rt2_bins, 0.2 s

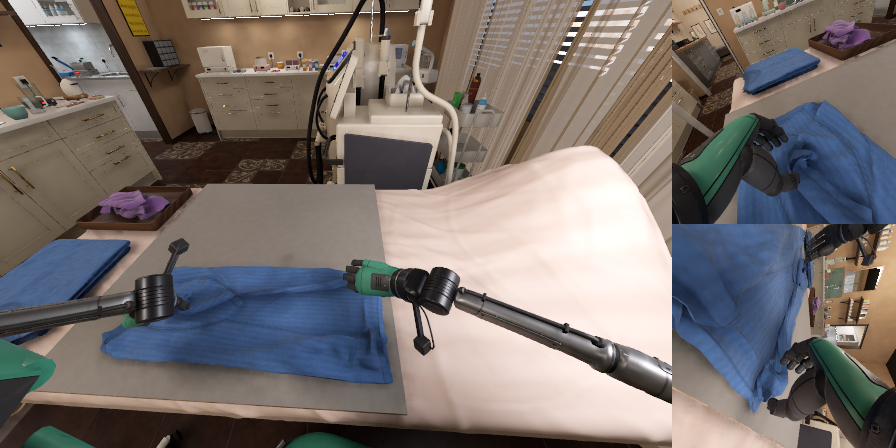R 481 47 829, 65 16 -75, -19 98 4, 55, tips 15 12 124, 21 82 125, 4 82 126, -13 82 122, -27 84 109. L 296 491 834, 32 12 -94, 20 -98 -5, 50, tips 15 -14 124, 21 -79 125, 4 -80 125, -13 -80 122, -27 -82 109. Base. Head 15 35. Camera 131 23 1325, 73 21 -65, 26 -97 -3

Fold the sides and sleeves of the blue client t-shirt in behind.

0 128 128 134 129 133 125 109 128 128 128 128 128 128 128 128 128 128 128 128 128 128 128 128 128 134 129 131 122 123 128 128 128 128 128 128 128 128 128 128 128 128 128 128 128 128 128 128 128 128
